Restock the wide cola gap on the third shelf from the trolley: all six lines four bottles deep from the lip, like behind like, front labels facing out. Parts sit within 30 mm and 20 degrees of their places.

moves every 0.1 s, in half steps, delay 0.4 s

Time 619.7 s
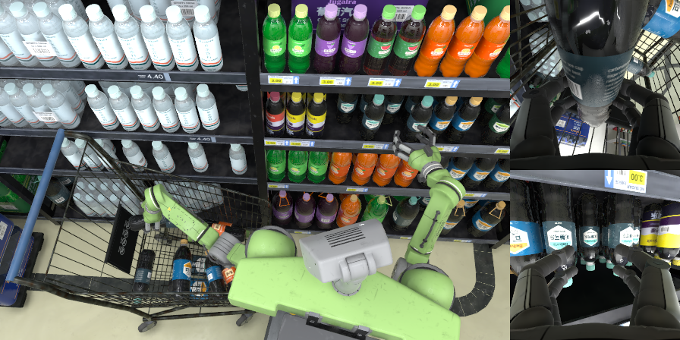C562 R608808439478525594403500477060t518462646i518538646m482537647r482463646e603852335 L371905408462593503527514405052t518534646i518465646m482463646r482536646e456865362

hold
R488486492501494502500t500494500i500505500m500506500r500494500 L510482501498496506500
R471472486501488504500t500489500i500511500m500512500r500488500 L520470501496490515500
R449458480500480506500t500484500i500516500m500516500r500484500 L532454505495484528500
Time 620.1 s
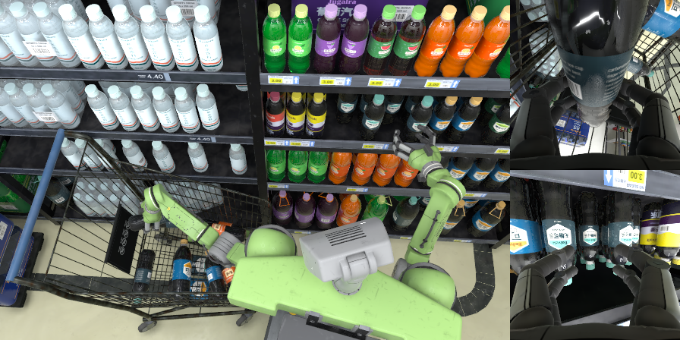C562 R607808439478525594403500477060t518462646i518538646m482537647r482463646e602851334 L371905407462593502527513405052t518534646i518465646m482463646r482536646e457863362

R432448475502474509500t500484500i500516500m500516500r500483500 L540442505492480535500
R417438469502470509500i500511500r500489500e500470523 L548430505495476542500
R409430467500466508500e500470537 L553422502498472547500
R406426466500466508500e501466550 L556418499498474551500e531508500
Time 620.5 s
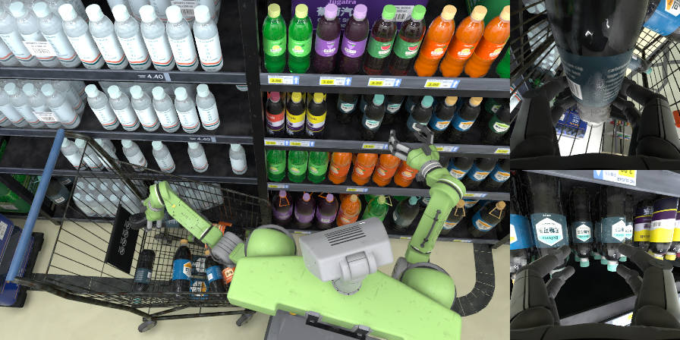C562 R601803437470524592405498469081t518451646i518548647m482548647r482452646e602849335 L374900408452588497532514406052t518534646i518465646m482463646r482536646e462865362

R404426466498466508500e497462551 L557416497500474552500
R404426466498468506500e492456554 L557418495502478554500e528504497
R406426464496468505500e486452550 L556420492502480554500
R407424462498468506500e482446545 L555420490502482554500t500465486i501549478m501551479r501449477
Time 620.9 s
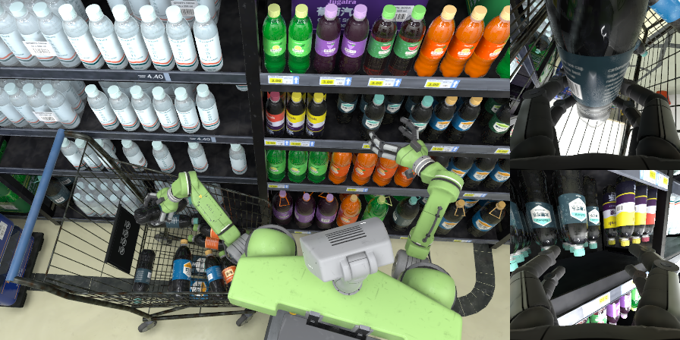C562 R582790431449522583414492449101t518441646i518558647m482558647r482442647e602842342 L384884408428567483542524413052t518534646i518465646m482463646r482536646e474869362

R407424460498468506500e477446548 L553422489504482555500i501549478m501550479r501449477
R408426456496468505500 L548424490503484557500i501549478m501551478r501449477
R409426454496468505500 L546424490503486557500
R412426451499466504500 L547426488505488557500
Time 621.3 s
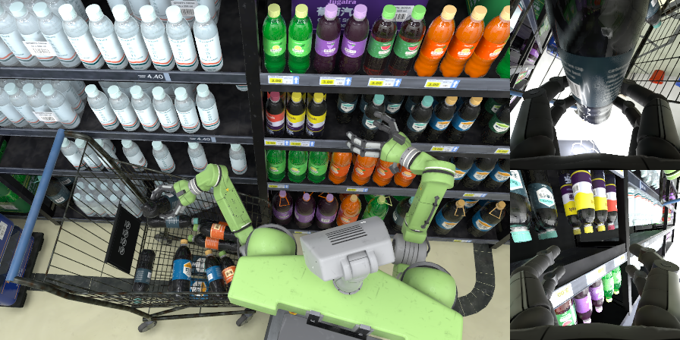C562 R561774424430521569428488431102t518441646i518559647m482558647r482441647e599832352 L395867407411535472542542419052t519534646i518465646m482463646r482536646e483871359

R413428447497466503500 L547426486505490557500
R415428446495466503500 L547426486505492557500
R414426443495466503500 L545426485505492559500i501549478m501551478r501449477e505516497
R414426443495466503500 L545428485505494559500i501548478m501551478r501449477e501514498
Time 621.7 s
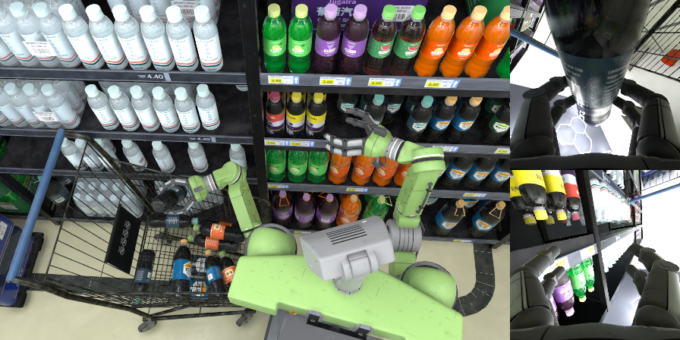C562 R543761416417520553444484419102t518441646i518559647m482558647r482441647e595823358 L404853406407503464531557424052t519534646i518465646m482463646r482536646e487873359

R415424446493466502500 L545428485505496559500i501548478m501551478r501449477e498508499
R417422446494468500500 L548426484507498560500i501548478m501551478r501449476e496504499
R420426445492470500500 L548428482507498560500i501548478m501551478r501449476
R427430447492474500500 L549426478507498558500i501548478m501551478r501449476
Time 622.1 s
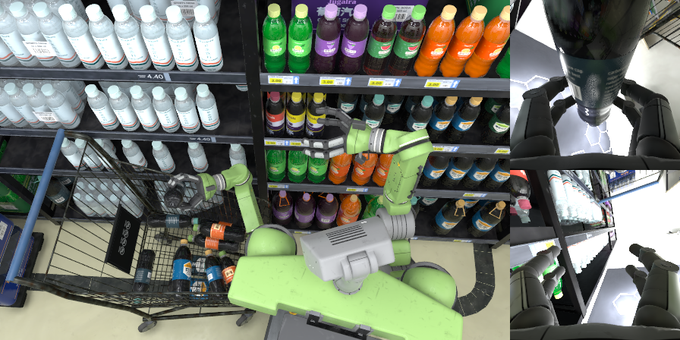C562 R521744403406521527469480407102t518441646i518559647m482558647r482441647e583804364 L415836403418462458505569428052t519534646i518466646m482463646r482536646e489876357

R438438452494478498500 L550426476505498557500i501548478m501551478r501449476
R456454463496484499500 L552426477507498560500i501548478m501551478r501449476
R472468474498490501500 L552426475507498560500i501548478m501551478r501449476
R487482486498494501500 L555424473508496560500i501548478m501551478r501449476
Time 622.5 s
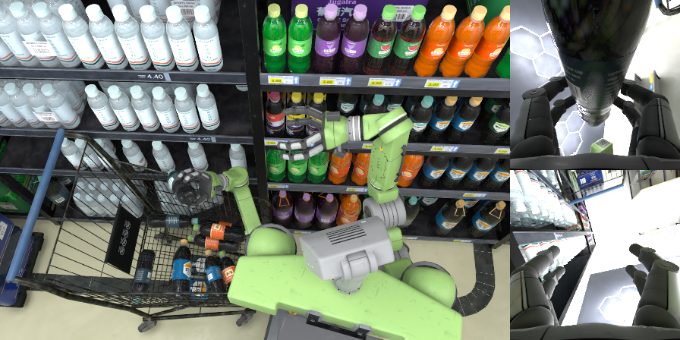C562 R505730394403522506488475404102t518441646i518559647m482558647r482441646e575791365 L424822401437436455480569430052t519533646i518466646m482463646r482536646e488876357

R498492491 L557422474509494558500i501548478m501551478r501449476
L557420472511494559500i502548478m502551478r501449476
L557420472513494558500i502548478m502551478r502449476
L559418473516492556500i502548478m502551478r502449476
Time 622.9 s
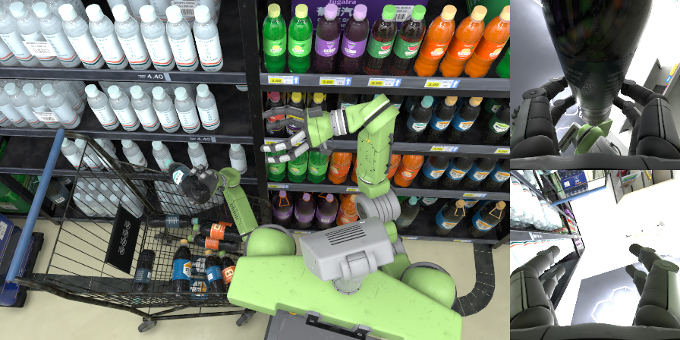C562 R496722387403523495498472404102t518441646i518559647m482558647r482441646e568779364 L436807396469418452454557433052t519533646i518466646m482463646r482536646e486876357

L562418471518492557500i502548478m502551478r502449476
L562418471520492555500i502548478m502551478r502449476
L561418473523492554500i502548478m502551478r502449476
L563416474523492554500i502548478m502551478r502449476
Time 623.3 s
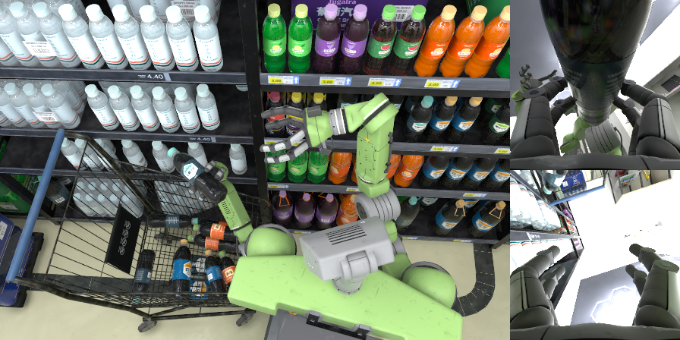C562 R496721386403523494499471404102t518441646i518559647m482558647r482441646e568778364 L450789391511418443434537434051t519533646i518466646m482463646r482536646e478871365

L563414474525492552500i502548478m502551478r502449476
L566414472525492552500i502548479m502551478r502449477
L566416472523490552500i502548479m502551478r502449477
L562424471520490547500i502548479m502551478r502449477
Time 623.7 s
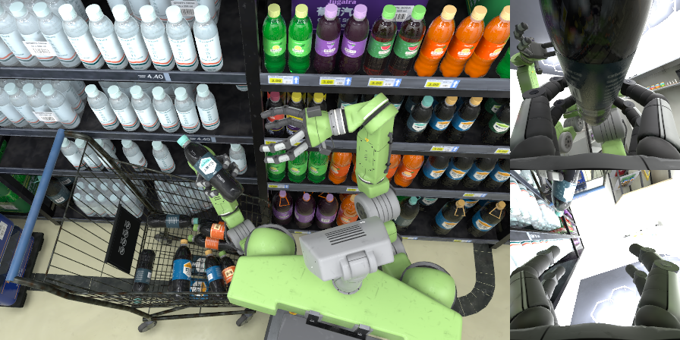C562 R496721387403523494499472404102t518441646i518559647m482558647r482441646e568778364 L462775386539435435427522435051t519533646i518466646m482463646r482536646e471864373

L555432472520490541500i502548479m502551478r502449477
L542448476514492531500i502548479m502551478r502449477
L530464481509494521500i502548479m502551478r502449477
L516482488i502548479m502551478r502449477
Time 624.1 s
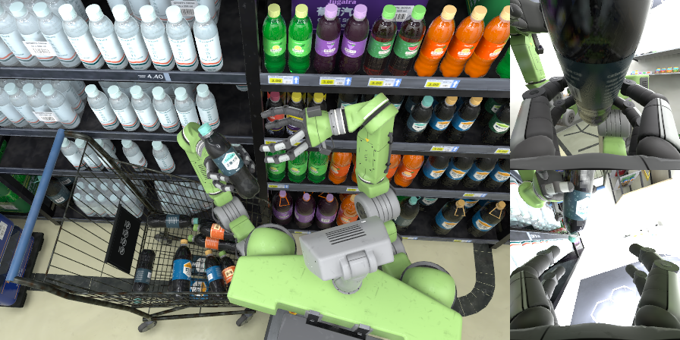C562 R496721387403523494499471404102t518441646i518559647m482558647r482441646e568778364 L477758381564471429427504432051t519533646i518465646m482463646r482536646e460841390

L508492494501498502500i502548479m502551478r502449477
Li502548479m502551478r502449477
L501496496502500501500i502548479m502551478r502449477
Li502548479m502551478r502449477
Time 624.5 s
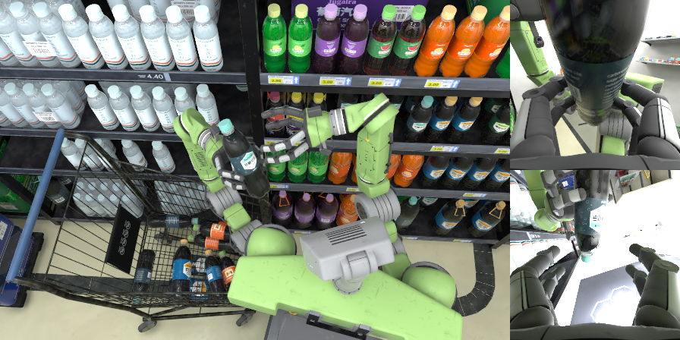C562 R496721386403523494499472404102t518441646i518559647m482558647r482441646e568778364 L484751378571487430430497429051t519533646i518465646m482463646r482536646e457829395

Li502548479m502551478r502449477
Li502548479m502551478r502449477
Li502548479m502551478r502449477
L504498495i502548479m502551478r502449477
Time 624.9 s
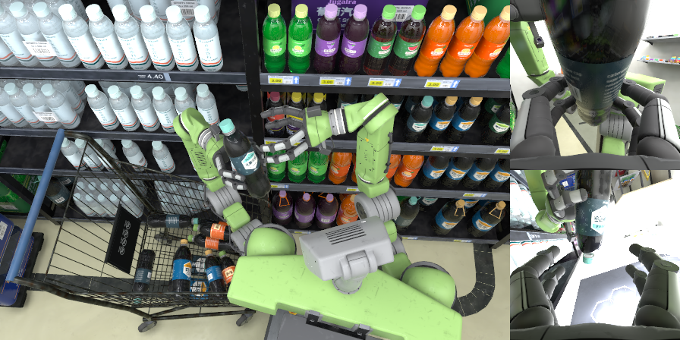C562 R496721387403523494499471404102t518441646i518559647m482558647r482441646e568778364 L484751378571488431430497429051t519533646i518465646m482463646r482536646e457828395

R502498494 Li502548479m502551478r502449477
Li502548479m502551478r502449477
Li502548479m502551478r502449477
Li502548479m502551478r502449477
Li502548479m502551478r502449477
R511506499502500501500 L499502496499504498500i502548479m502551478r502449477
